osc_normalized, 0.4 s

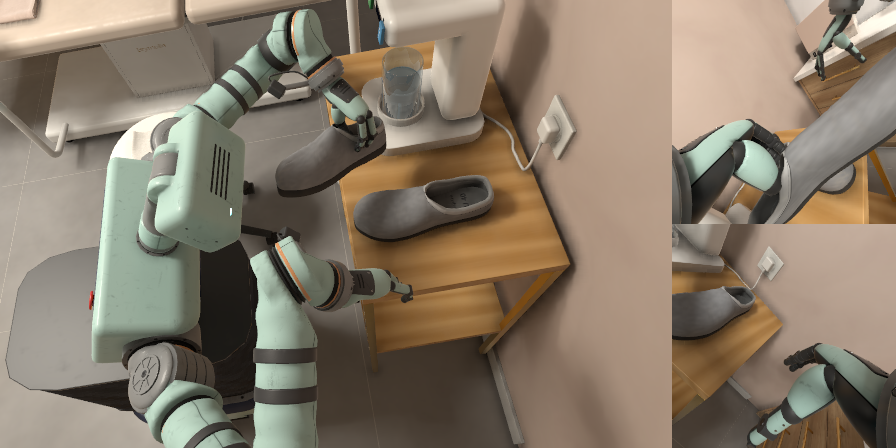R 511 -166 949, 0 0 -100, 100 0 0, 81, tips 13 -10 103, 18 89 104, 3 90 105. L 537 111 958, 2 -29 -96, -73 65 -21, 1, tips 11 -30 102, 18 -44 103, 4 -44 104. Camera 490 -383 1627, -2 46 -89, 98 -15 -9

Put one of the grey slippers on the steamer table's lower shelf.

[-0.001, 0.004, 0.001, 0.000, 0.000, 0.000, -1.00, 0.000, 0.000, 0.000, 0.000, 0.000, 0.000, 0.000, 0.000, 0.000, -0.361, 0.512, -0.293, -0.130, 0.360, 0.236, 1.00, 0.008, 0.000, 0.006, 0.000, 0.000, 0.000, 0.000, 0.000, 0.000]
